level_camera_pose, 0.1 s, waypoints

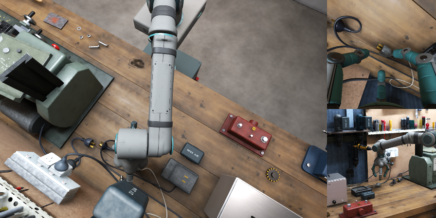R -126 765 0, -15 98 -15, 85 5 -52, 65, tips 0 -43 179, 36 21 179, -36 21 179. Camera 867, 0 96 27, 100 0 0
R469691250485598485585505448065t500500500i500500500m500500500

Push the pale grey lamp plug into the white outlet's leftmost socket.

R469691250485598485585505448064
